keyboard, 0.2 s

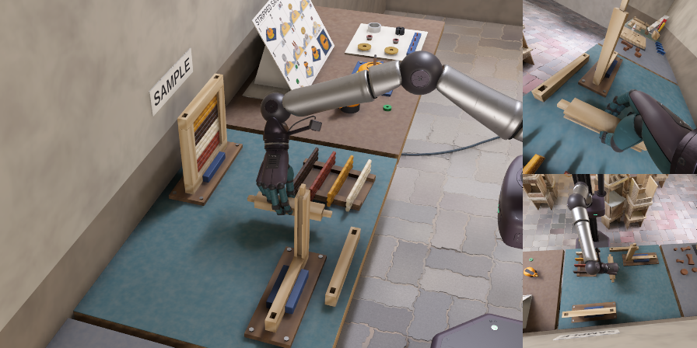R 43 1092 1339, 24 97 -9, -33 0 -94, 27, tips 15 25 124, 24 67 125, 6 68 125, -10 40 63, -20 38 55. Base. Camera 1999, -1 60 80, 100 2 0

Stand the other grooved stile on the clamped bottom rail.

> r48 s1 j1 x15
